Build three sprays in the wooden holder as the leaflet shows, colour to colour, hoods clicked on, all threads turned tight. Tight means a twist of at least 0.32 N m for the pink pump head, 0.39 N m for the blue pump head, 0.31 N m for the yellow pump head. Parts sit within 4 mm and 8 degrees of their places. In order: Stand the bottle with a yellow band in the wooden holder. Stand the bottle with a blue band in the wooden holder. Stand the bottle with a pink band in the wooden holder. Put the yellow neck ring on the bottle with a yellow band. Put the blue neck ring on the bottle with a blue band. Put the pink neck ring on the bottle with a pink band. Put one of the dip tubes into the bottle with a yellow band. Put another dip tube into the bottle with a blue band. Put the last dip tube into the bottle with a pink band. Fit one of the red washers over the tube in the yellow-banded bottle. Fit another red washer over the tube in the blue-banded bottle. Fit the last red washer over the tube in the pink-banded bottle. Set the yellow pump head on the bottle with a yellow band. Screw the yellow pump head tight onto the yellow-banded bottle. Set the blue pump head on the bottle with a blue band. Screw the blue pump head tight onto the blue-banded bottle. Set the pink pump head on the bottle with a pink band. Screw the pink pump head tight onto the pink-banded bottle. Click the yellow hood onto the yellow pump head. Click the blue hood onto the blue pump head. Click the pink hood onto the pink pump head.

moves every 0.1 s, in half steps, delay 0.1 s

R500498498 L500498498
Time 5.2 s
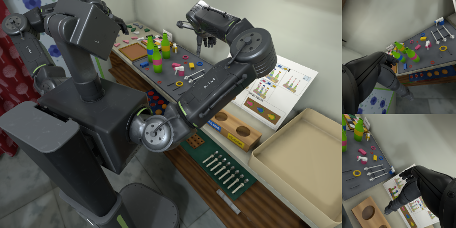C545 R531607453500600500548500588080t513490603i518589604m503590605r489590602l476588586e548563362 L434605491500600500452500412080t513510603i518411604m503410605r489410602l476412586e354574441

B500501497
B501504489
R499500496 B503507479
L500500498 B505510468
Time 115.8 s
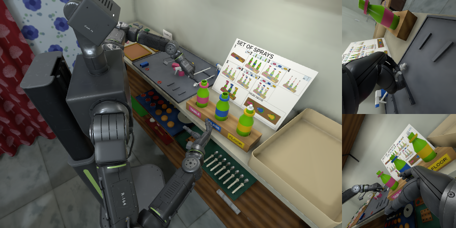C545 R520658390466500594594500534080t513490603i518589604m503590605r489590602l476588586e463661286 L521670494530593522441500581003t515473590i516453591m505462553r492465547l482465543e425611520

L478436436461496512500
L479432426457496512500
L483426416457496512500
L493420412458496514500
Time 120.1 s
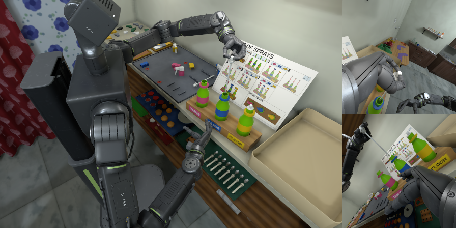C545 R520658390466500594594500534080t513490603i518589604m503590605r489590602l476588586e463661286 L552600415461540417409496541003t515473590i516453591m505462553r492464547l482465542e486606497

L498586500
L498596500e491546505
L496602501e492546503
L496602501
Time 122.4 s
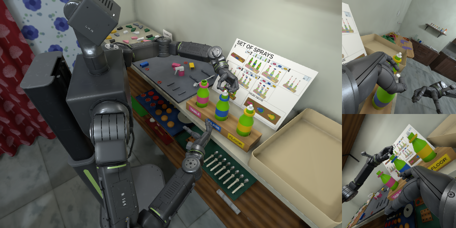C545 R520658390466500594594500534080t513490603i518589604m503590605r489590602l476588586e463660286 L552634414461540417409496541012t514478590i514445591m505462558r492466551l482466545e483623498

L502424512511502476500m500501504r500500502
L508430527515504465500m500501503
L514450540520506461500r500500502l500500502
L522482555523506462500m500500501
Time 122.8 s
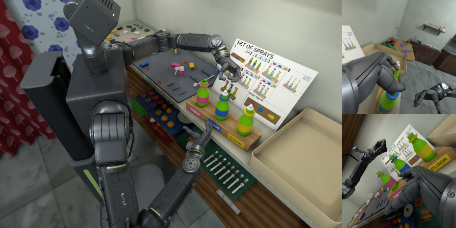C545 R520658390466500594594500534080t513490603i518589604m503590605r489590602l476588586e463660286 L554623419468553422410509543010t514477590i514444592m505464562r492466553l482467549e483616499

L526508567525506462500r500500502
L520532582525506462500e482504515
L510548592525506462500e473512522
L493556592527506466500e462512530
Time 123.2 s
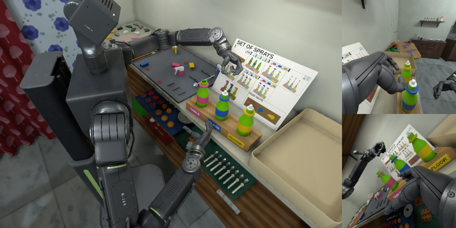C545 R521658390466500594594500534080t513490603i518589604m503590605r489590602l476588586e463660286 L559627433479570432416523549010t514477590i514444592m505464562r492466555l482467550e481616502

L482556584532506469500e460510530
L474552573536508472500e456502531
L471548565539508476500e458496529
L465546562539510478500e456492529
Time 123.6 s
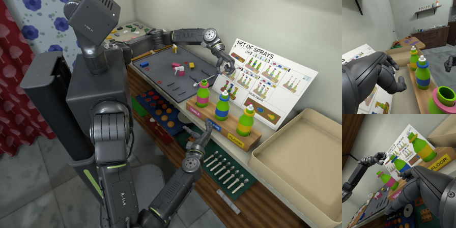C545 R520658390466500594594500534080t513490603i518589604m503590605r489590602l476588586e463660286 L556638447491585449422526557010t514477590i514444592m505464562r492466555l482467550e473617507

L461548562539510478500
L455552565541508478500
L449554568541508478500
L446556569541508478500
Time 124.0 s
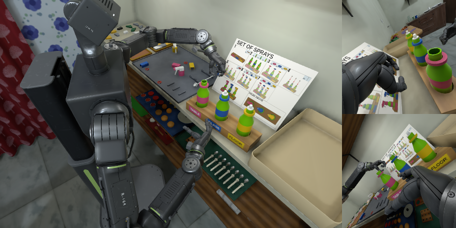C545 R520658390466500594594500534080t513490603i518589604m503590605r489590602l476588586e463661286 L549647459502596472429521567010t514477590i514444592m505464562r492466555l482467550e463616513

L444558569539508480500
L444558569539508480500
L446558569539510478500
L447558566541510478500
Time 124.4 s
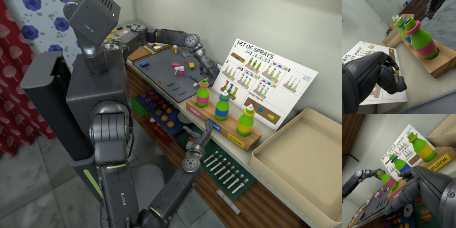C545 R520658390466500594594500534080t513490603i518589604m503590605r489590602l476588586e463661286 L539658473514599495435513575010t514477590i514444592m505464562r492466555l482467550e449616517

L449558562541508478500
L452554556539508480500
L459550549536508481500
L467550539525506488500
